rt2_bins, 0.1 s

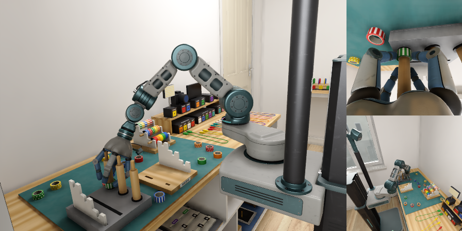R 518 353 864, 7 58 -81, -63 66 41, 41, tips 0 -36 157, 36 0 157, 0 25 154, -23 0 153. Base. Camera -181 799 1294, 61 -75 -26, -78 -62 -7

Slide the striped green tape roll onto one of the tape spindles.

0 128 128 128 128 128 128 213 128 126 129 130 128 129 128 128 128 128 128 128 128 128 128
